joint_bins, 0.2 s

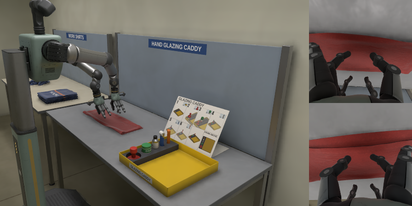R joints 80 -6 -121 52 -60 8 -118, 584 12 75, 2 0 -100, 2 -100 0, 48, tips 0 -33 145, 23 98 133, 0 32 147, -23 102 129. L joints 69 12 -103 93 -71 -31 81, 450 8 73, 17 0 -99, -2 100 0, 47, tips 0 33 145, 23 -99 132, 0 -32 147, -23 -103 129. Torso joints 900. Base. Camera -455 -1751 772, 61 74 -30, 77 -63 1

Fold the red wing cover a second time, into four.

120 124 124 116 130 134 124 97 128 128 128 128 128 128 128 128 128 128 128 128 122 127 124 119 139 122 117 97 128 128 128 128 128 128 128 128 128 128 128 128 128 128 128 128
